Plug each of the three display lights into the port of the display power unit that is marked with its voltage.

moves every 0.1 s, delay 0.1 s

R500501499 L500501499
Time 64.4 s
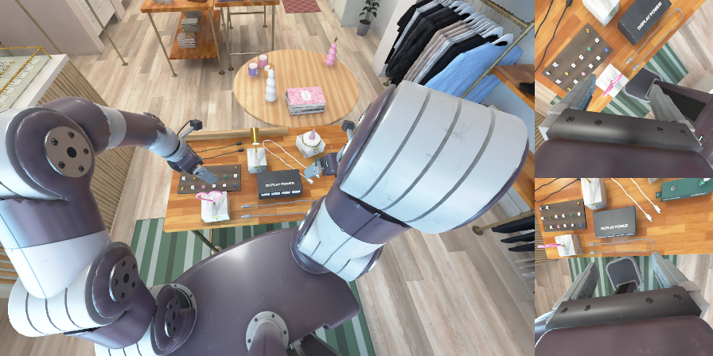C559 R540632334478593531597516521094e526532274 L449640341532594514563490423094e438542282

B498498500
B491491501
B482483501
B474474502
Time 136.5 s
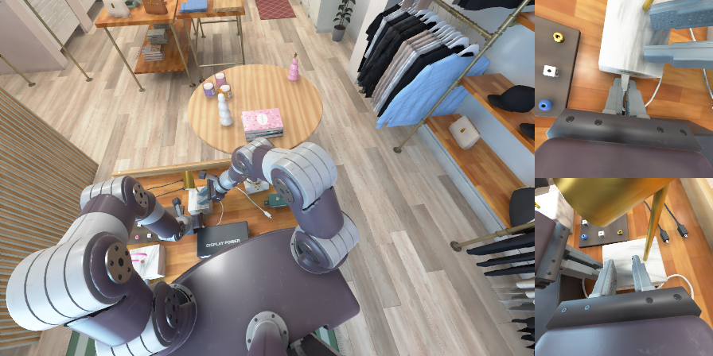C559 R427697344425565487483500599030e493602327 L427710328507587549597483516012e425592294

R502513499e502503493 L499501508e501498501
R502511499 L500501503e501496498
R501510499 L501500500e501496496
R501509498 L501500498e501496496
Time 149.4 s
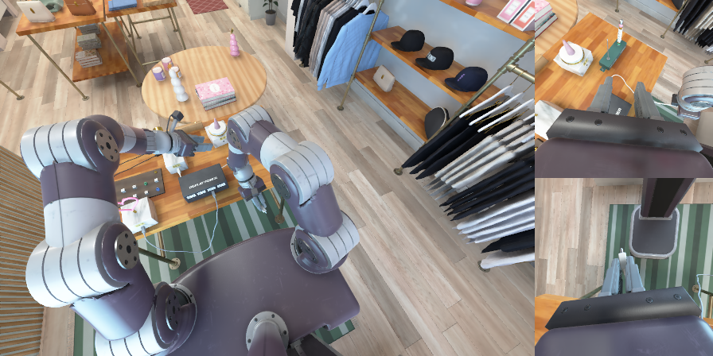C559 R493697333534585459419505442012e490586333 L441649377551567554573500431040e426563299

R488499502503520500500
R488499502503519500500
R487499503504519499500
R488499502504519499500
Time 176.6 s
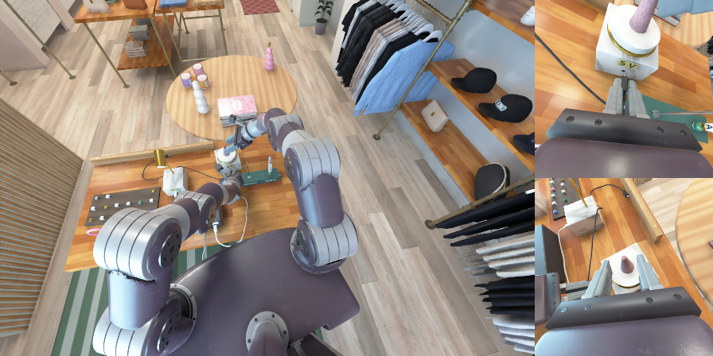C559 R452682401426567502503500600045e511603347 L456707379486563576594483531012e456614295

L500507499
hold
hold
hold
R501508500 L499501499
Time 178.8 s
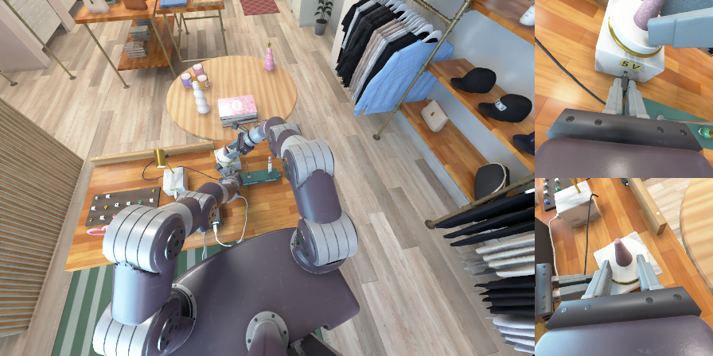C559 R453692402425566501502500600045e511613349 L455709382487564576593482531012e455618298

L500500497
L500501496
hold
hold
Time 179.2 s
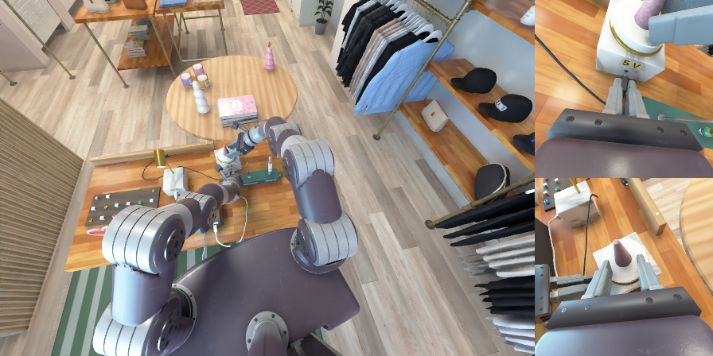C559 R453692402425566501502500600045e511612349 L455709381486564576593482532012e455618296

L500500500
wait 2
R499505499 L500500499
R499508499
R500510498 L500499499
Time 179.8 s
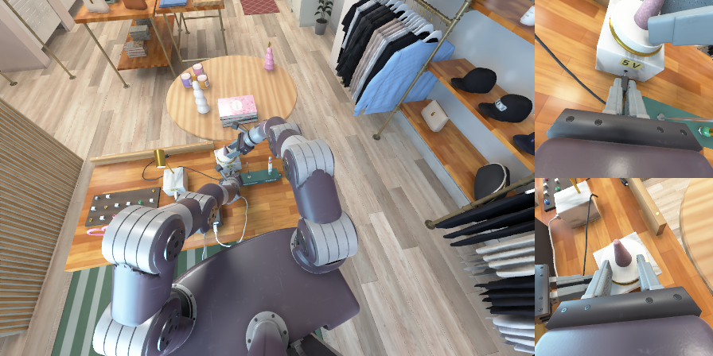C559 R453692402425566501502500600045e511613349 L455709381486564576593482532012e455618296

R500512498 L500499500
R500513498 L500499501
L500500501
L500500501500500501500
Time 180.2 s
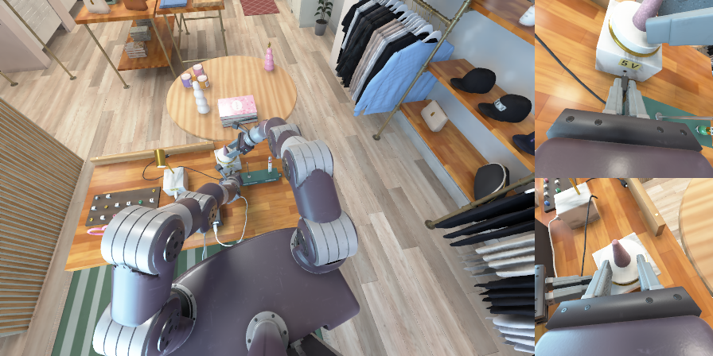C559 R453692403425566501502500600045e511614350 L455708382486563576593482532012e455617297

R499513496 L499500502
L499500504
L498501504
L498501504
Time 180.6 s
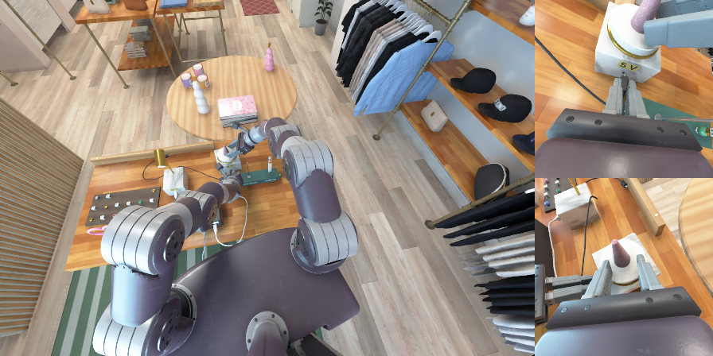C559 R453692403424565501502500600045e511614350 L455707382486563576593483532012e455617298

L498501505
L498501505501500500500
L498501506
hold
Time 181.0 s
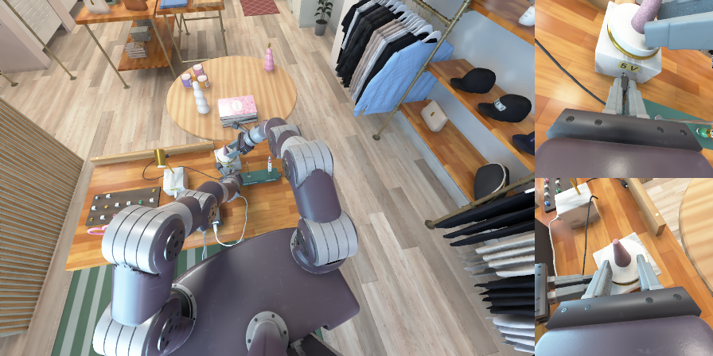C559 R453692403424565501502500600045e511614351 L454707383486564576593483531012e455617299

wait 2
L499499505
hold
L498499507
R500514497 L497500510
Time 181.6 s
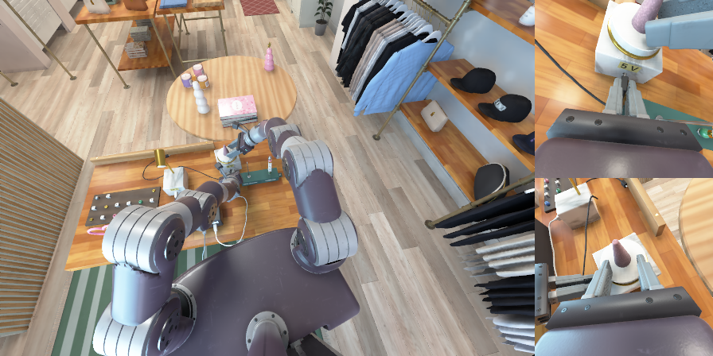C559 R453692403424565501502500600045e511614350 L454708383486564576593483531012e455617299

L496500513
R499515497 L495500514
R499515497 L496500514
L496500514
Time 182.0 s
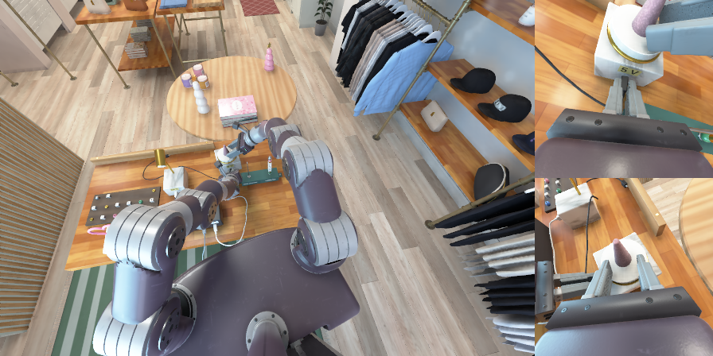C559 R453692404424565501502500600045e511614351 L453708386486564575593483531012e454618300

L496500513
hold
L496500513
hold
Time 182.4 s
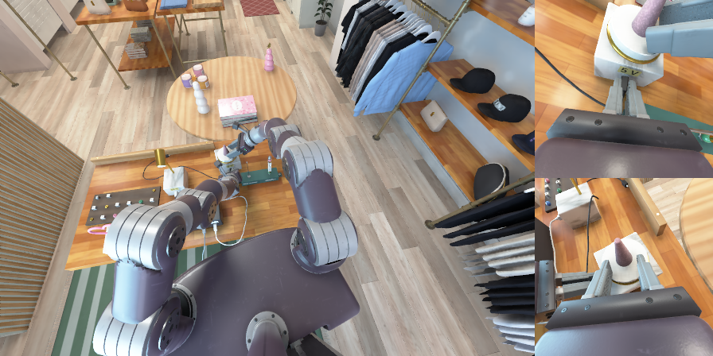C559 R453692404424565501502500600045e511614352 L453708386486564575594483531012e454619301

R499514499 L496500512
R499512499 L497500508
R499510499 L499500503
R500509498 L500500500
R500508497 L500500498
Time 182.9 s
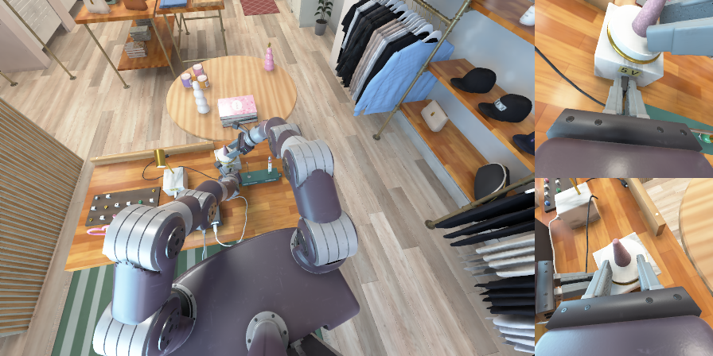C559 R453692403425566501502500600045e511614350 L454708384486564576593483531012e454618299

L500500498
hold
hold
hold
R500507497500500498495 L500500498500500500518
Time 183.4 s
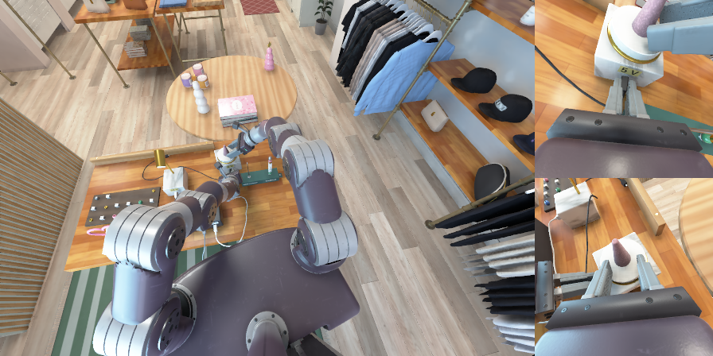C559 R453692402425566501502500600045e511613349 L454708384486563576593483531012e455618298

hold
R499507497
hold
R501506498
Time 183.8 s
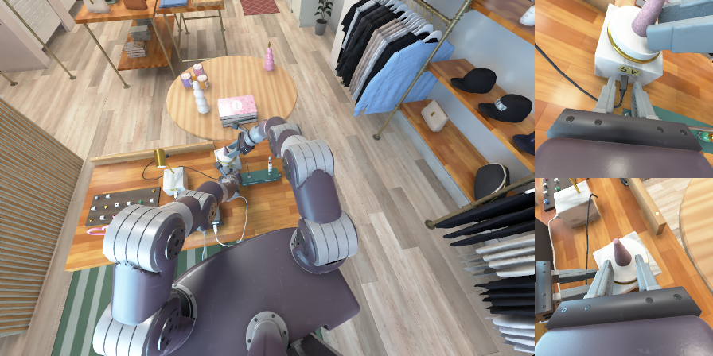C559 R453692402425566501502500600040e511613350 L454708384486563576593483531030e455618298

R503503497
R506499497 L499496498
R509493497 L499487494
R510487497501501500500 L496476490498500501500
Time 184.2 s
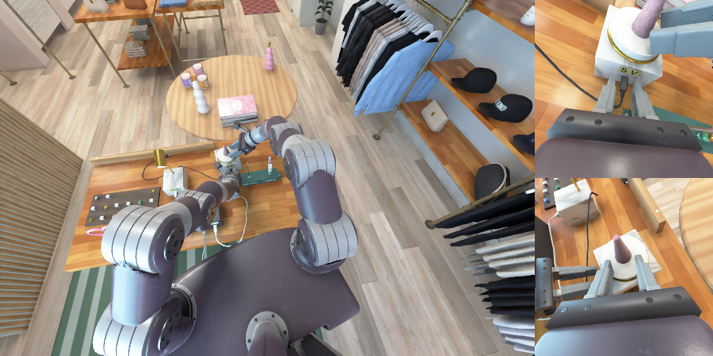C559 R456692401426567501502500600040e512611348 L454707383486563576593483531030e455617297

R510483496501502500500 L492467487496501502500
R510483495500503500500 L485461486492502503500
R509483494500504500500 L478458486488503505500
R506484493500505500500 L472458485486504506500
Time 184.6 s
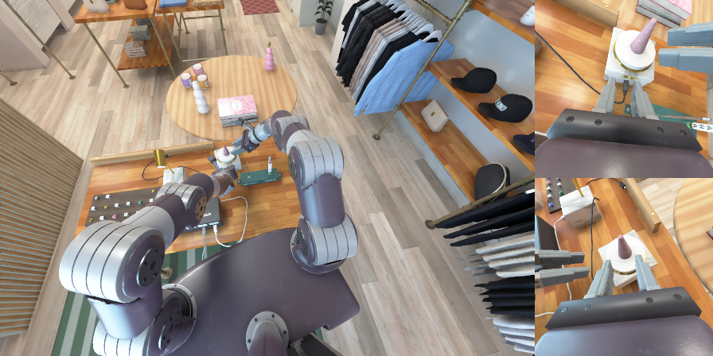C559 R460685400426567504506500600040e515604347 L450692378485569571595488531030e453602294

R504483492500506500500 L467459484485506505500
R502485491500507500500 L464465480485508504500
R500486491500507500500 L461469476486511502500
R499487490500507500500 L459476473490514499500
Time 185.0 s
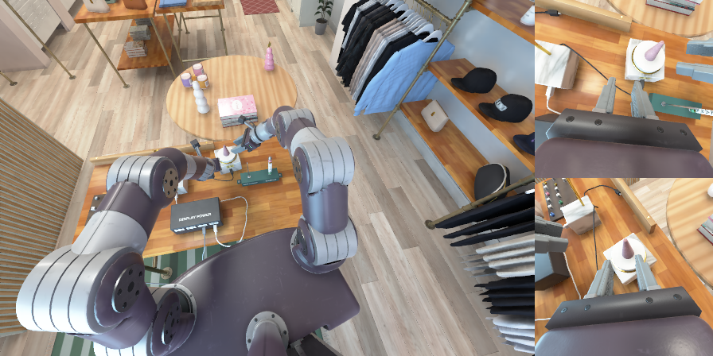C559 R462678397426567512515499599040e516594342 L437676371487581557598500522030e446578295

R499486490500507500500 L458483471494517496500
R499485489499507500500e500481482 L458491469497518495500e480495479
R500484489500507500500 L458497469500518495500
R501484490500507500500 L457503473503518495500
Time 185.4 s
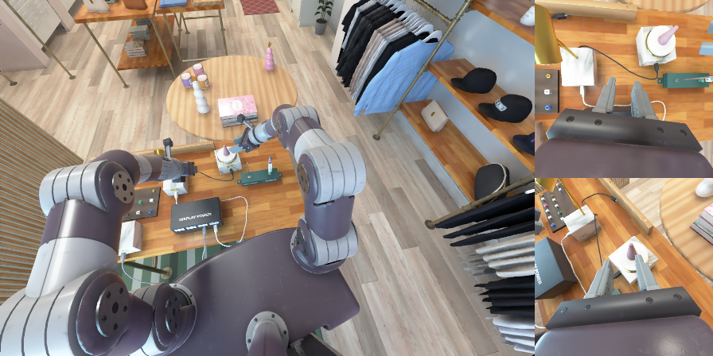C559 R462672394428567519526500597040e516587336 L420669359504585552600496498030e433570286

R502484491500507500500 L455508475506517497500
R502485492500506500500 L453512478509516498500
R502486492500506500500 L452515481511515499500
R501489494499504500500 L456516485512512501500e466524495
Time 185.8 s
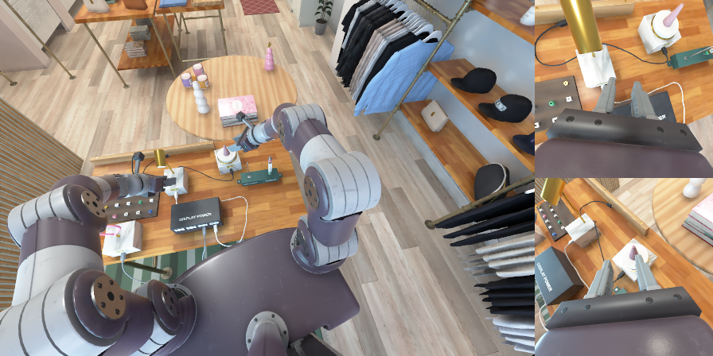C559 R462665390430566527535499594040e517580329 L401672350522579557596492473030e420578278

R502493495499503500500 L462516489512509501500
R502496497500502500500 L471514493510507501500
L480512495508505501500
L489508497505503501500
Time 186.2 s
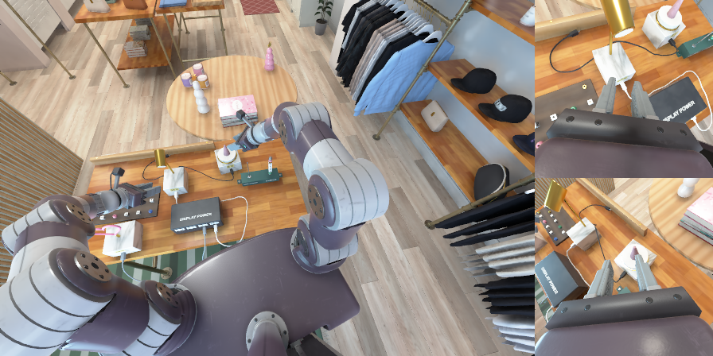C559 R463661389432567530539500592040e518576325 L387678345530570565591498460030e407589276

L496505499
hold
hold
hold
